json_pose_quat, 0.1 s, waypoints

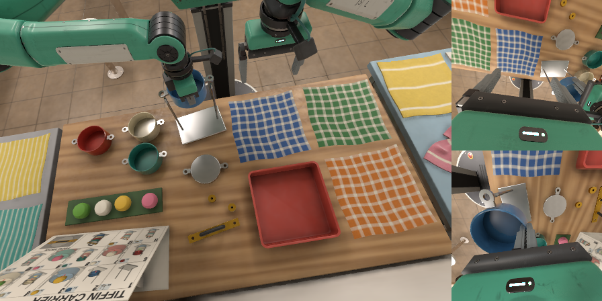R 444 -111 259, -1 0 -100, 98 19 0, 2. L 492 95 378, 0 0 -100, 0 -100 0, 110. Base. Camera 816 -29 763, -36 -1 -93, 14 99 -6
{"right": {"position": [0.444, -0.111, 0.259], "rotation": [0.003, -0.637, -0.771, 0.001], "gripper": 0.002}, "left": {"position": [0.492, 0.095, 0.378], "rotation": [0.001, -1.000, 0.000, 0.001], "gripper": 0.110}, "base": [0.000, 0.000, 0.000]}

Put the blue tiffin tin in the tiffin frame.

{"right": {"position": [0.443, -0.112, 0.247], "rotation": [0.004, -0.640, -0.769, 0.002], "gripper": 0.000}, "left": {"rotation": [0.000, -1.000, 0.000, 0.001]}, "base": [0.000, -0.001, 0.000]}
